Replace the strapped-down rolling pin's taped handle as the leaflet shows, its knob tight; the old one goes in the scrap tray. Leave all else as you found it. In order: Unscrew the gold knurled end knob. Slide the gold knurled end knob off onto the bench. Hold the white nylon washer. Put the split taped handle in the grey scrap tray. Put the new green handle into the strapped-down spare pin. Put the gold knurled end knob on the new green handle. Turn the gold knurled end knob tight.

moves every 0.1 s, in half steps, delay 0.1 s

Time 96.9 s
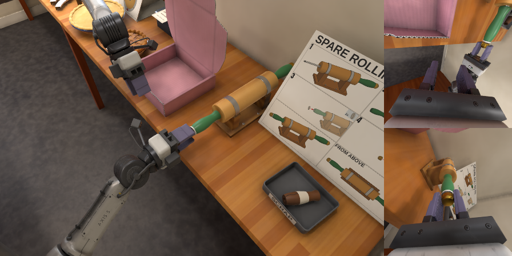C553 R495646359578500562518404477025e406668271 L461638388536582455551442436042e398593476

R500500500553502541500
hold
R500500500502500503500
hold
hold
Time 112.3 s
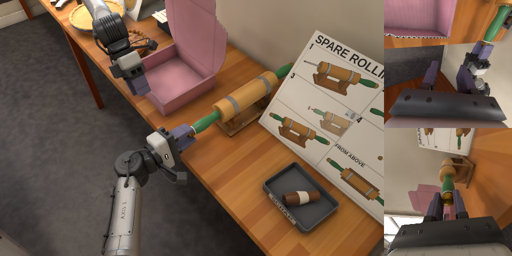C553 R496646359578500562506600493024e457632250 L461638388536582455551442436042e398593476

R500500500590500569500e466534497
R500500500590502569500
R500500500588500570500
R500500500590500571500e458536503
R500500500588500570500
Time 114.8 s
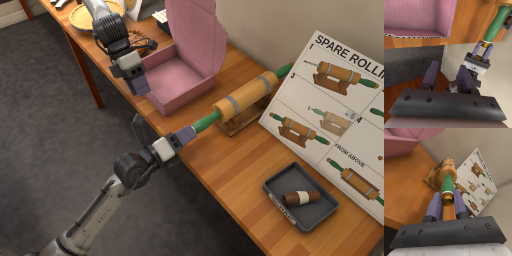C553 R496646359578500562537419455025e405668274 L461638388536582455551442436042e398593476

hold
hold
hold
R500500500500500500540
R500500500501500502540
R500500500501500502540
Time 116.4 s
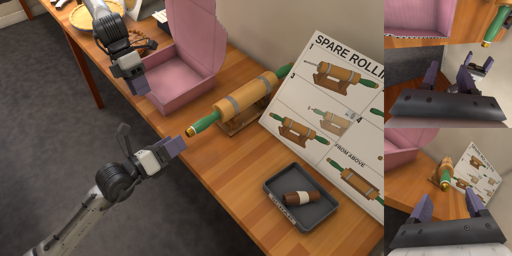C553 R484643346578500562541424449070e391665261 L461638388536582455551442436042e398593476

R477482457e479482456
R491490480e489492478
Re497498492
hold
hold
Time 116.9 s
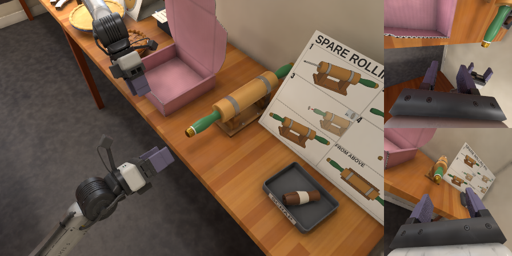C553 R480640339578500562541424449070e388663255 L461638388536582455551442436042e398593476

hold
hold
hold
hold
hold
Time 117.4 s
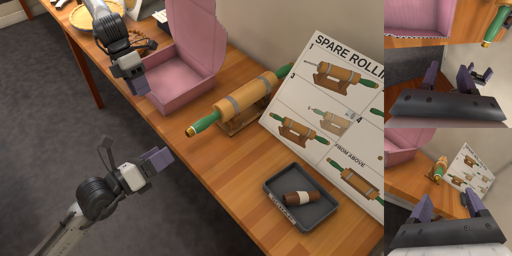C553 R480640339578500562541424449070e388663255 L461638388536582455551442436042e398593476

hold
hold
hold
hold
hold
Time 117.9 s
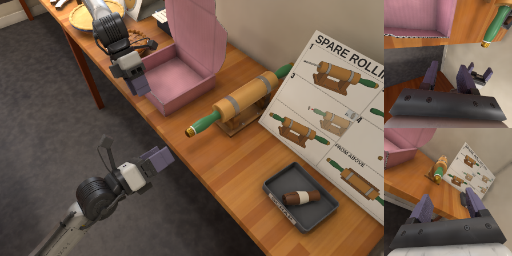C553 R480640339578500562541424449070e388663255 L461638388536582455551442436042e398593476

done
